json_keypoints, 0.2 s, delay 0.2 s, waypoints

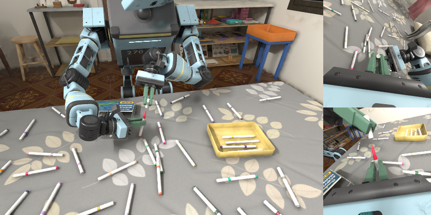R 653 -81 512, -33 90 -29, 94 35 0, 10. L 643 -51 599, 78 -23 -58, -8 -96 28, 10. Base. Camera 1250 -122 993, -81 17 -57, 21 98 0
{"right": {"points": [693.1, -188.5, 546.8, 639.1, -86.1, 512.0, 666.8, -75.7, 512.0]}, "left": {"points": [549.6, -22.5, 668.5, 642.0, -64.8, 603.0, 644.4, -36.4, 594.8]}, "base": [0.0, 0.0, 0.000]}

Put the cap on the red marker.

{"right": {"points": [693.1, -188.3, 543.6, 643.3, -84.5, 508.0, 662.5, -77.3, 508.0]}, "left": {"points": [553.3, -28.8, 638.5, 646.2, -66.1, 571.6, 647.9, -47.0, 566.2]}, "base": [0.1, 0.1, 0.000]}
